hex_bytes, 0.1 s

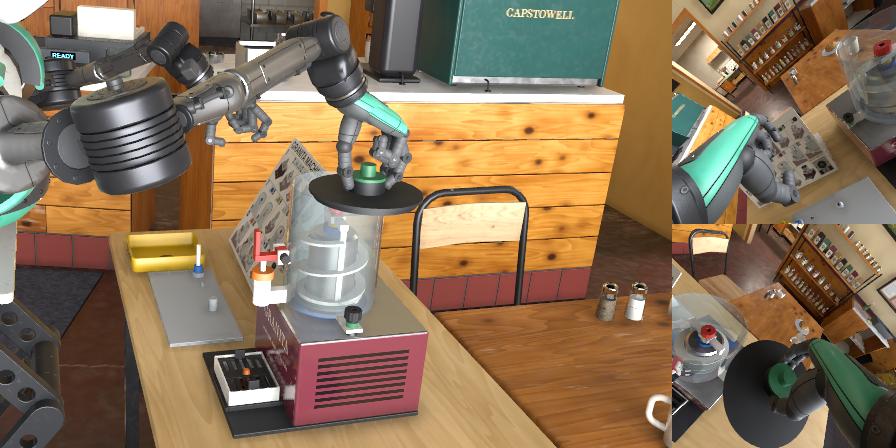R 74 354 1115, 0 100 -1, 87 1 49, 44, tips 15 18 124, 24 77 125, 6 76 125, -10 42 56, -22 42 51. L -143 430 1491, 12 99 4, -94 13 -31, 30, tips 16 -16 107, 16 -78 107, 6 -43 75, -10 -40 66, -21 -39 60. Base. Camera 790, 3 36 93, 100 -8 0

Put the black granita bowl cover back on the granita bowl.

91E85F800800800800B48800800800800800800800800800800800800800800800800800800800800800AEE800800800800800800800800800800800800800800800800800800
